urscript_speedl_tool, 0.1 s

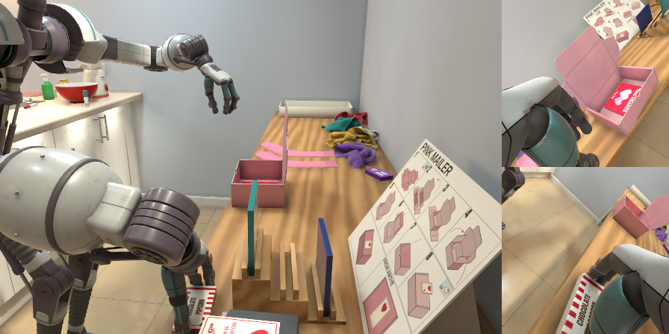R -107 457 574, 12 99 0, 6 -1 100, 119, tips 21 -17 151, 30 131 153, 6 130 154. L -111 238 1386, 7 100 -5, -83 8 56, 31, tips 22 -32 153, 30 -84 155, 5 -84 155. Base. Camera 476, 0 32 95, 100 1 0

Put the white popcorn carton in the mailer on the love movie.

speedl(in_tool([0.000, 0.000, 0.000, 0.00, 0.00, 0.00]), a=5) # right
rq_move(0) # right
set_thumb([-0.001, 0.028, 0.006]) # right
set_index([0.000, 0.013, -0.013]) # right
set_middle([0.000, 0.027, -0.010]) # right
speedl(in_tool([0.000, 0.000, 0.000, 0.00, 0.00, 0.00]), a=5) # left
rq_move(188) # left
set_thumb([0.000, 0.000, 0.000]) # left
set_index([0.000, 0.000, 0.000]) # left
set_middle([0.000, 0.000, 0.000]) # left
set_base([0.000, 0.000, 0.00])
